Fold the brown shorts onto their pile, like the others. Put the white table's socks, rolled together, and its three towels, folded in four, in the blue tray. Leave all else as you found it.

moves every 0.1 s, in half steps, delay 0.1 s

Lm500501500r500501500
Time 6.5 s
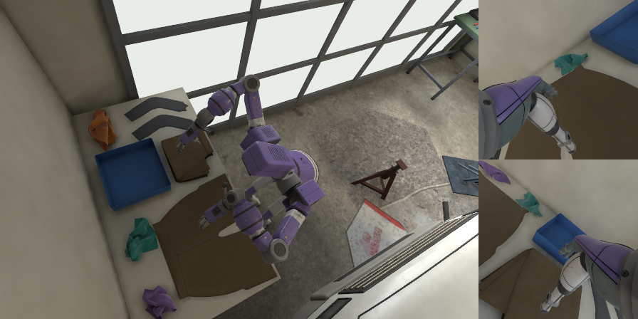C560 R478824442500600500416500446096t515488623i521606624m504606625r487607622e551759505 L511829347500600500584500554096t515512623i521394624m504394625r487393622e579792301

R504500496500494500500t500504501i500498501m500499500r500499500 L493500501498506499500t500497501i500502501
R512500488500486500500t500508502i500496501m500497500r500497500 L481500502496512500500t500492502i500504501m500502500r500503500
R518502482500476500500t500503501i500497501 L468502502494522499500t500498500i500501500m500501500
R525504477500470500500m500499500r500499500 L457502501491530500500t500488503i500507502m500507501r500504500
R528506474500466500500t499500500i500499500r500497500 L453502501489532499500t500501500i500502500m500503500
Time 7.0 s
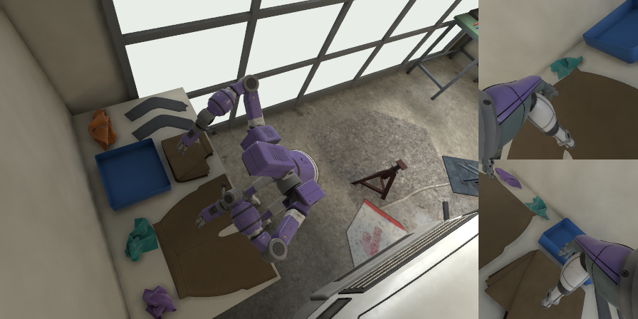C560 R480824439500600500423500436095t515493625i521602625m504604625r488604622e550762507 L507829347501600497590501544095t515507624i521397625m504396625r488397622e578792302

R531506473500464500500t500506501i500496501m500498500r500495500 L451502500489532499500t500501500i500501500m500500499r500501500
R533508474500464500500t500502500i500498500m500497500r500498500 L451502500491534500500t500503499i500499500m500499500r500502500
R532510476500466500500t500501500i500499500m500499500r500497500 L453504501491534500500t500493501i500504501m500503500r500504500
R533512474500464500500t500511502i500493501m500496501r500497500 L452504498491534500500t500500499i500503500r500502500
R532514476500464500500t500501500i500499500m500497500r500498500 L452506498489534499500t500499499i500502499m500505500r500503500e485500513
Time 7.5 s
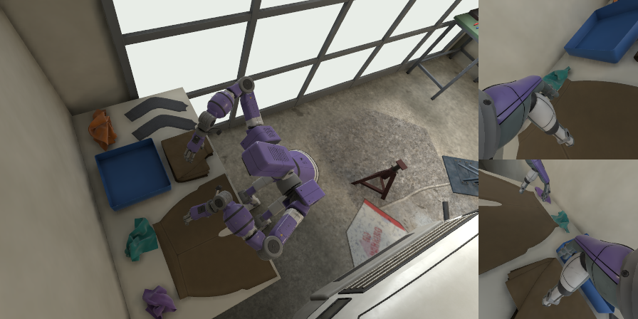C560 R489826432499600500447500416089t515496625i521599626m504602625r488599622e546772511 L494830347499599487599503514085t515502626i521403626m504400625r488401622e574794305

R534514477498464499500t500500499i500498499m500496500r500497500 L452506498491534500500t500499499i500501499m500505500r500504500
R536514477499464497500i500499499m500496499r500497500e478528505 L452504498491534500500t500496500i500501500m500502500r500506500
R537516476501464498500t500501499i500497500m500495500r500495500 L453506497491534500500t500485501i500508501m500505500r500504500
R535518475500464500500i500499500m500499500 L453508495488534501500t500498500i500503500m500503500
R537518476500464500500t500511501i500493500m500497500r500496500 L453510495488534501500t500499499i500503499m500505500r500503500
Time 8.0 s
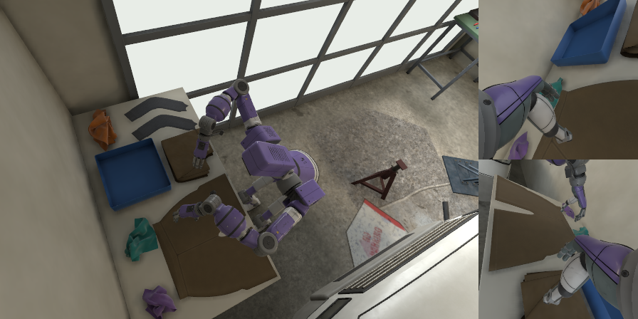C560 R498830426500600500477500403079t515500625i521594626m504595625r488593622e541780513 L481831346495598480599501484071t515494625i521408626m504407625r488407622e569795309

R536516477501466498500t500502500i500499500m500497500 L453508495490532502500t500502500i500498500m500501500r500504500
R537520478501468498500t500503500i500496500m500495500r500496500 L456510494491532505500t500488500i500505501m500504500r500504500
R537522478500470496500t500501499i500496500m500495500r500496500 L457516492489532508500t500498500i500504500
R539526479500470496500i500496500m500495500r500495500 L454522493489534508500t500498499m500505500r500504500
R539530479500472496500t500503500i500496500m500495500r500496500 L454528493489534508500i500501499m500505500r500504500
